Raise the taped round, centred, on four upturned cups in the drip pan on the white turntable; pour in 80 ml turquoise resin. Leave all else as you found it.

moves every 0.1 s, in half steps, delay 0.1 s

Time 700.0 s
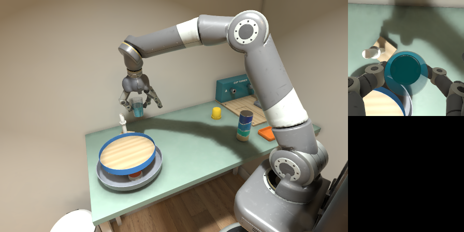C532 R454607444489597524593501538047t500462676i530600674m500533678r470600673e550525391

R516488391481526491500
R499490390480526493500
R486492392480526496500
R475490393481526497500
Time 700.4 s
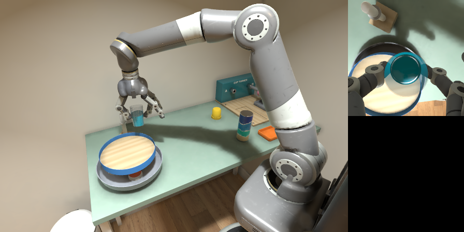C532 R456604420497599511598501519047t500462676i530600674m500533678r470600673e551521383

R469490393481524497500
R466496396481522497500e474510496
R470506404483522498500e477510499
R482526436489514501500e484508500
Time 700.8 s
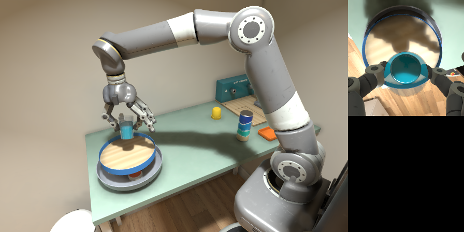C532 R449603397500600498600500500047t500462676i530600674m500533678r470600673e547522380

R491538471494506500500
R498528493
hold
R502500501
